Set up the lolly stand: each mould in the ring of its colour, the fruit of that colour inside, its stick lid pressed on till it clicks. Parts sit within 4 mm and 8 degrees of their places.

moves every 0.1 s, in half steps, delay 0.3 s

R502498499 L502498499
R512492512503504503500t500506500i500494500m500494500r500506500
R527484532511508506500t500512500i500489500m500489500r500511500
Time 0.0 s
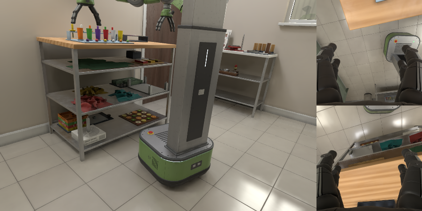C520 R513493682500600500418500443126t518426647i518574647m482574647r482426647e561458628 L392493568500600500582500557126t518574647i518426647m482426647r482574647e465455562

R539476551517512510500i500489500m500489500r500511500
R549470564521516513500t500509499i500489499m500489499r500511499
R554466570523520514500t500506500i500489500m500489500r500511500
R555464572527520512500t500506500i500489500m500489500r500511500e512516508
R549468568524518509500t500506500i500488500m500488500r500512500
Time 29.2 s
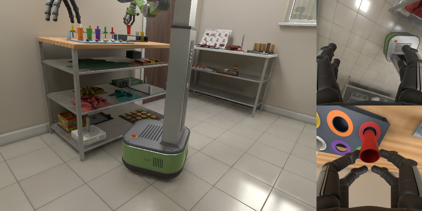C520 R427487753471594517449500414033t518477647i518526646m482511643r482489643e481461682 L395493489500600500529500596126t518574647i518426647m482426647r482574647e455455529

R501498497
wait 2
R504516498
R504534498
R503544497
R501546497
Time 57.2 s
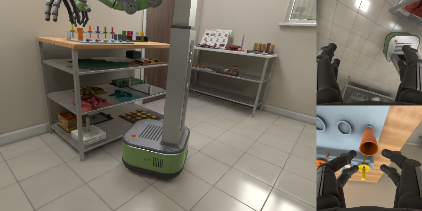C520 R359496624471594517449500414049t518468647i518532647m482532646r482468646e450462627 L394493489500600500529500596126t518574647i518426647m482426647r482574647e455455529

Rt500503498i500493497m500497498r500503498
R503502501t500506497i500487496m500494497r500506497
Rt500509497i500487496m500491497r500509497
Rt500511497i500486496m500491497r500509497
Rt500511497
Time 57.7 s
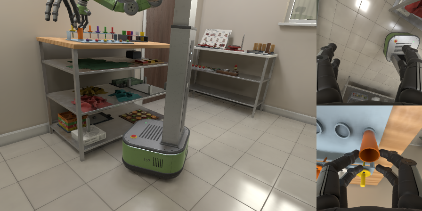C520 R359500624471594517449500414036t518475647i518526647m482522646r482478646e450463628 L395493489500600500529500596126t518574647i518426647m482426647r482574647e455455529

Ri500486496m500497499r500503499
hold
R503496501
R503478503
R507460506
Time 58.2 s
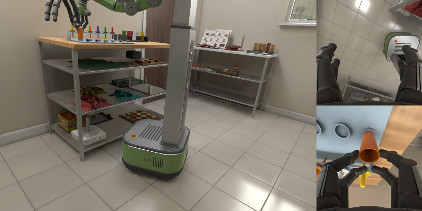C520 R359500624471594517449500414034t518475646i518525646m482512642r482488642e450463628 L394493489500600500529500596126t518574647i518426647m482426647r482574647e455455529

R518456521
R532462543
R548470566
R559478581
R565484590
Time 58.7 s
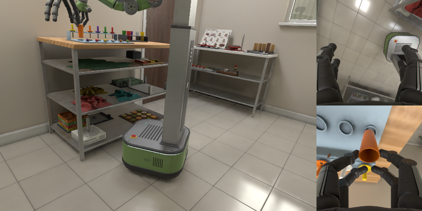C520 R361493627470594517449500414034t518475646i518525646m482511642r482489642e452462630 L394493488500600500529500596126t518574647i518426647m482426647r482574647e455455529

R564486592
R561486591
R561484591
R561484591
R562486593
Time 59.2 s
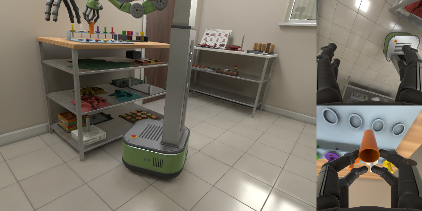C520 R376488650470594517449499414034t518475646i518525646m482511642r482489642e464467639 L395493489500600500529500596126t518574647i518426647m482426647r482574647e455455529

R562486593
R561484596
R560484594
R557486593
R557488593
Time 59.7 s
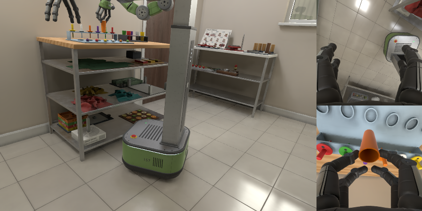C520 R391484672470594517449499414034t518475646i518525646m482511642r482489642e472468646 L394493489500600500529500596126t518574647i518426647m482426647r482574647e455455529

R558486595
R557488593
R555488594
R554490596
R554490596
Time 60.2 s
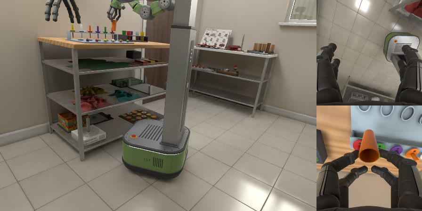C520 R406481697470594517449499414034t518475646i518525646m482511642r482489642e478467655 L394493489500600500529500596126t518574647i518426647m482426647r482574647e455455529

R554488595
R554488595
R554490595
R552490595
R552494595
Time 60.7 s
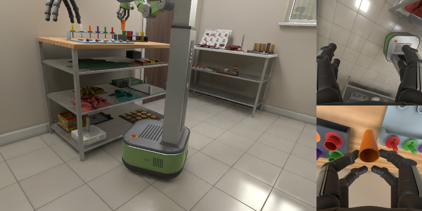C520 R420478723470594517449499414034t518475646i518525646m482511642r482489642e481463666 L394493489500600500529500596126t518574647i518426647m482426647r482574647e455455529

R552496595
R549500594
R545504590
R536520569
R524534546
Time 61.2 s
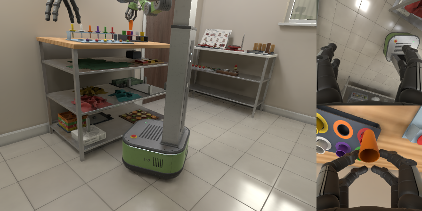C520 R434476751470594517449499414034t518475646i518525646m482511642r482489642e484456684 L395493489500600500529500596126t518574647i518426647m482426647r482574647e455455529

R514542527
R507540512
R504526500
R501508497
hold
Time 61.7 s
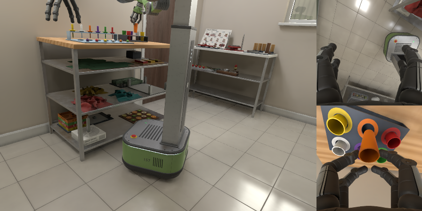C520 R441484766471594517449499414034t518475646i518525646m482511642r482489642e486457690 L395493489500600500529500596126t518574647i518426647m482426647r482574647e455455529

hold
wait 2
R503498497
R502498495
hold
hold
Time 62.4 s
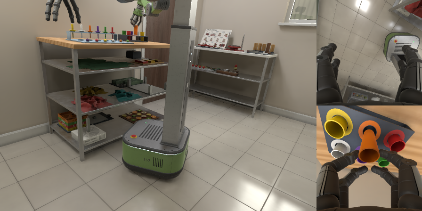C520 R441487766471594517449500414034t518475646i518525646m482511642r482489642e486458690 L395493489500600500529500596126t518574647i518426647m482426647r482574647e455455529

hold
R501516497
R501534497
R501544497
R501546497
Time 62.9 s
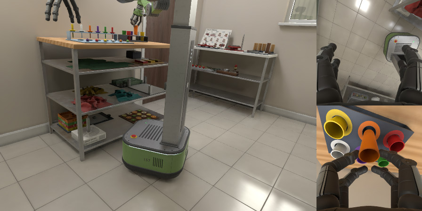C520 R441487766471594518449500414034t518475646i518525646m482511642r482489642e486458689 L395493489500600500529500596126t518574647i518426647m482426647r482574647e455455529

R503542497
R504532498
R502516499
hold
hold
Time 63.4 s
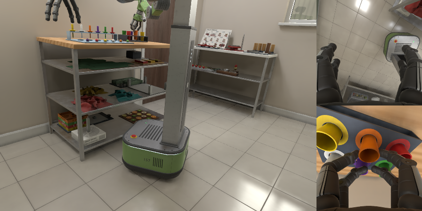C520 R441499766471594517449500414034t518475646i518525646m482511642r482489642e487463687 L395493489500600500529500596126t518574647i518426647m482426647r482574647e455455529

hold
R502500499t500505498i500493498
R502502499t500499500i500499500
Ri500501500m500501500r500499500
Rt500498500i500502500m500502500r500498500
Rt500498500i500502500m500503500r500497500
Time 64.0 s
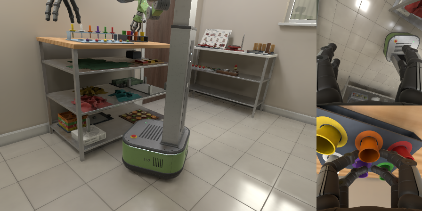C520 R441500766471594517449500414034t518475646i518525646m482511642r482489642e487464687 L395493489500600500529500596126t518574647i518426647m482426647r482574647e455455529

R501494497t500497500i500503500m500504500r500496500
R501476497t500494500i500507500m500514502r500486502
R502460495t500496500i500505500m500516503r500484503
R502452484t500497500i500503500m500515503r500485503
R498456466m500509502r500491502
R497472442
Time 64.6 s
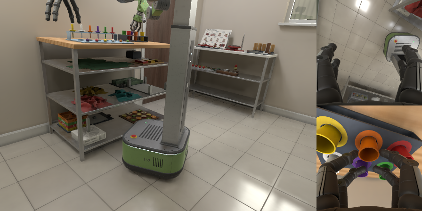C520 R441497766471594518449500414046t518469646i518531647m482519643r482481643e487463687 L395493489500600500529500596126t518574647i518426647m482426647r482574647e455455529

R496488424m500502501r500497501
R496506408m500502501
R494518400
R495524396
R495524396
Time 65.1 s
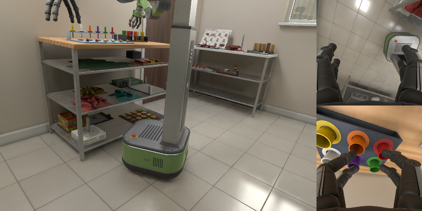C520 R441490755470594518449500414049t518468646i518532647m482531646r482469646e488465680 L395493489500600500529500596126t518574647i518426647m482426647r482574647e455455529

R494524394
R493524397
R493524397
R495526396
R495526396
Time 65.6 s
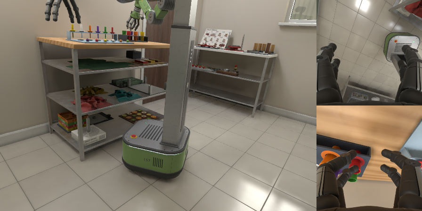C520 R439496724471594518449501414049t518468646i518532647m482533647r482468646e495476655 L395493489500600500529500596126t518574647i518426647m482426647r482574647e455455529

R495524396
R495524396
R495524398
R495524402
R496524410e549498477
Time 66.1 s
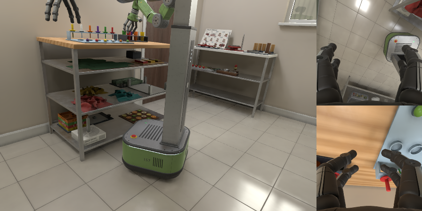C520 R437502699471594518449501414049t518468646i518532647m482533647r482468646e504480641 L394493489500600500529500596126t518574647i518426647m482426647r482574647e455455529

R498526435e538502488
R499528461e524510494
R499518483e508512499 Le500500500
R500506496
hold
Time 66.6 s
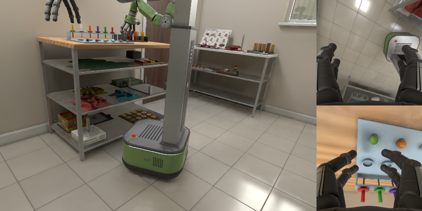C520 R436508675471594518449501414049t518468646i518532647m482533647r482468646e517482633 L394493489500600500529500596126t518574647i518426647m482426647r482574647e455455529

hold
hold
hold
R503500503
hold
hold
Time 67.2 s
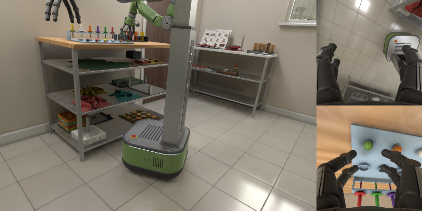C520 R435511673471594517449500414049t518468646i518532647m482533647r482468646e518483633 L395493489500600500529500596126t518574647i518426647m482426647r482574647e455455529

hold
R503512501t500505500i500495500m500495500r500505500
R503522501
R501524502t500505500i500495500m500495500r500505500
R503520501t500505500i500495500m500495500r500505500
R503512501t500505500i500495500m500495500r500505500
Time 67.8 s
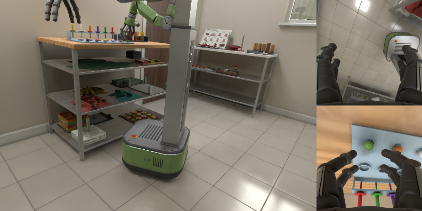C520 R436512673471594517449500414047t518468646i518532647m482532647r482468646e518483632 L394493489500600500529500596126t518574647i518426647m482426647r482574647e455455529

Rt500505500i500495500m500495500r500505500
Rt500505500i500495500m500495500r500505500
Rt500505500i500495500m500495500r500505500
Rt500505500i500495500m500495500r500505500
Rt500505500i500495500m500495500r500505500
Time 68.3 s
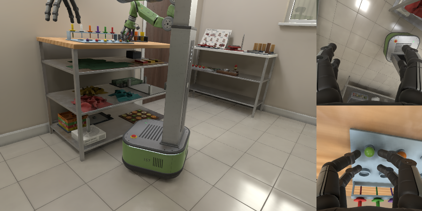C520 R436516673471594517449500414030t518478646i518523646m482524647r482477646e519484632 L394493489500600500529500596126t518574647i518426647m482426647r482574647e455455529

Rt500505500i500495500m500495500r500505500
Rt500505500i500495500m500495500r500505500
Rt501500500i500499500m500495500r500505500
Rt500499500m500494500r500505500
Rm500495500r500505500
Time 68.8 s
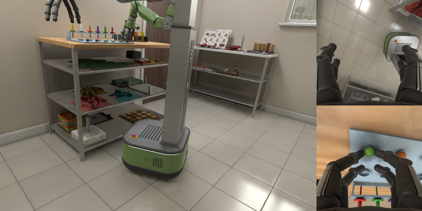C520 R436516673471594517449500414017t518484647i518517647m482517647r482484647e519484632 L394493489500600500529500596126t518574647i518426647m482426647r482574647e455455529

Rt500506498i500494498m500496498r500504498
Rt500508498i500490497m500494497r500506497
Rm500495497
R503498501i500489496m500496498
R501482502t500506498i500490497
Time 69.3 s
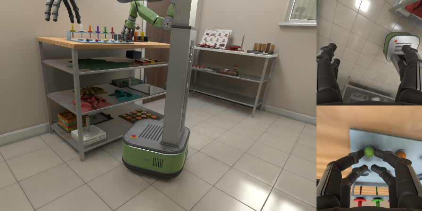C520 R436516673471594517449500414017t518484647i518517647m482510647r482490646e519484632 L394493489500600500529500596126t518574647i518426647m482426647r482574647e455455529

R499464509
R493460535
R487466562
R482470586
R480472600
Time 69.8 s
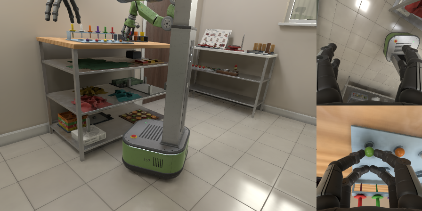C520 R435512674471594518449500414014t518486647i518516647m482507644r482493644e518484633 L395493489500600500529500596126t518574647i518426647m482426647r482574647e455455529

R478472605
R478474605
R479474603
R479472603
R479472603
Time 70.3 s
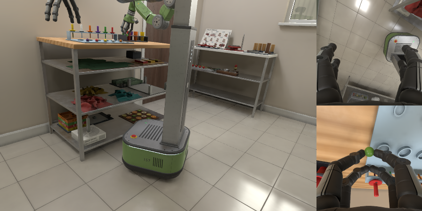C520 R429504699471594517449499414014t518486647i518516647m482507644r482493644e497481646 L394493489500600500529500596126t518574647i518426647m482426647r482574647e455455529

R479472603
R479474603
R477474603
R477474603
R478472601
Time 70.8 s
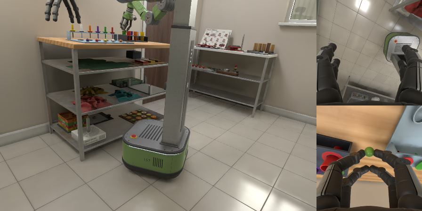C520 R424497725471594517449499414014t518486647i518516647m482507644r482493644e486475662 L394493489500600500529500596126t518574647i518426647m482426647r482574647e455455529

R478474596
R478480592
R482494584
R482510571
R488526544
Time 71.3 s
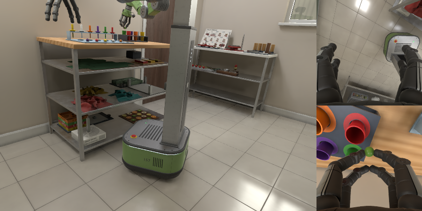C520 R417491752471594516449499414014t518486647i518516647m482507644r482493644e476462683 L394493489500600500529500596126t518574647i518426647m482426647r482574647e455455529

R495532519
R497522503
R499506498
hold
hold
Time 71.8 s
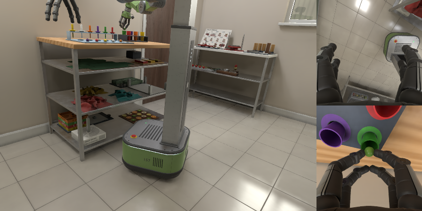C520 R414494768471594517449499414014t518486647i518516647m482507644r482493644e472454694 L395493489500600500529500596126t518574647i518426647m482426647r482574647e455455529

hold
hold
R501498497
hold
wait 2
R500498496t500503499i500495499m500499500r500501500
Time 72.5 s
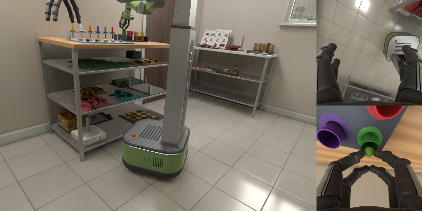C520 R413495768471594517449500414014t518486647i518516647m482507644r482493644e472455694 L395493489500600500529500596126t518574647i518426647m482426647r482574647e455455529

R499498494t500499500i500499500m500499500r500501500
Ri500501500m500501500r500499500
Rt500498500i500502500m500502500r500498500
R502496499t500498500m500503500r500497500
R503494497t500497500i500503500m500504500r500496500
R503480486t500493499i500508499m500512501r500489501
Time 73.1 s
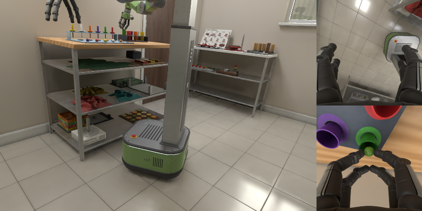C520 R413495768471594517449500414017t518484647i518517647m482508644r482492644e472455693 L395493489500600500529500596126t518574647i518426647m482426647r482574647e455455529

R503470472i500506499m500512501r500488501
R507474445m500511502r500489502
R509484420i500501500
R510500402
R512514395m500502500
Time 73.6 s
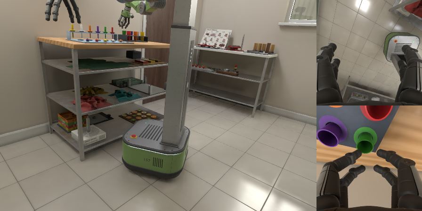C520 R414491762470594518449500414031t518477646i518524646m482520646r482480646e472457690 L395493489500600500529500596126t518574647i518426647m482426647r482574647e455455529

R510520391m500501500r500499500
R510520391
R512522390
R512522390
R510522391
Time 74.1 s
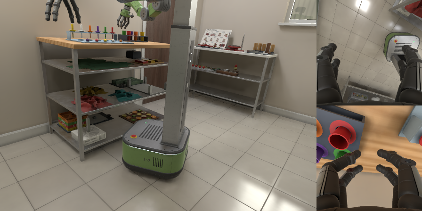C520 R416493737470594518449500414031t518476646i518524647m482523646r482477646e477468675 L395493489500600500529500596126t518574647i518426647m482426647r482574647e455455529

R512522390
R512522390
R510522391
R510522391
R512522390
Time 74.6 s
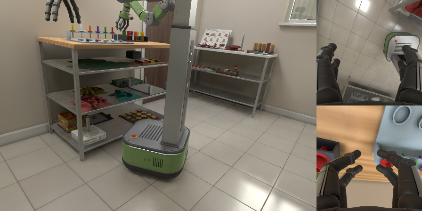C520 R419499705470594518449500414031t518476646i518524647m482523646r482477646e490479652 L395493489500600500529500596126t518574647i518426647m482426647r482574647e455455529

R513522392
R513522392
R512522395
R511522404
R508526431
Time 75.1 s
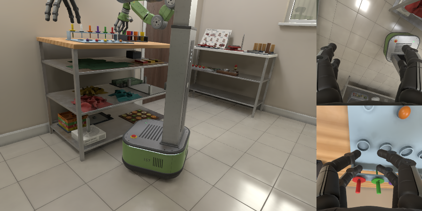C520 R422504676470594518449501414031t518476646i518524647m482523646r482477646e503483639 L394493489500600500529500596126t518574647i518426647m482426647r482574647e455455529

R504528459
R505520481
hold
hold
hold
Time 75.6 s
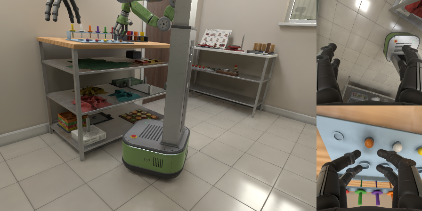C520 R423511660471594518449500414031t518476646i518524647m482523646r482477646e510485637 L394493489500600500529500596126t518574647i518426647m482426647r482574647e455455529

hold
hold
R501500502
hold
R503500501
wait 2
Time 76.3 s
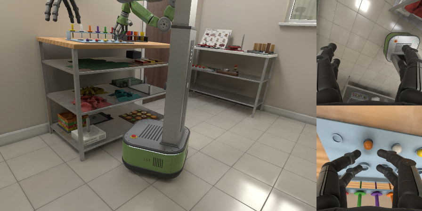C520 R423511660471594517449500414031t518476646i518524647m482523646r482477646e510485637 L394493489500600500529500596126t518574647i518426647m482426647r482574647e455455529

R505512502t500504500i500495500m500495500r500505500
R505522502
R504524500i500495500
R503520501t500504500i500495500m500495500r500505500
R503512501t500504500i500495500m500495500r500505500
Ri500495500r500505500
Rt500504500i500495500m500495500r500505500
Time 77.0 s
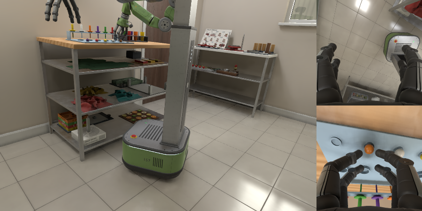C520 R424515660471594517449500414023t518480646i518520647m482519646r482481646e512486637 L394493489500600500529500596126t518574647i518426647m482426647r482574647e455455529

Rt500499500i500500499m500495500r500505500
Rt500499500i500498499m500498500r500502500
Rt500503498i500493497m500496498r500504498
Rt500507498i500490497m500494497r500506497
hold
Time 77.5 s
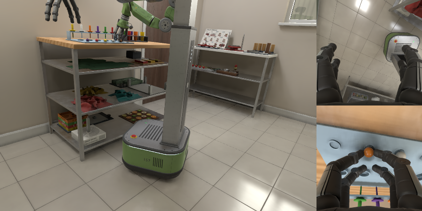C520 R424516660471594517449500414016t518483647i518516647m482513647r482487647e513486637 L394493489500600500529500596126t518574647i518426647m482426647r482574647e455455529

R503496501
R502482504
R502466510e490488502
R508460534e487486501
R514464559e483488501
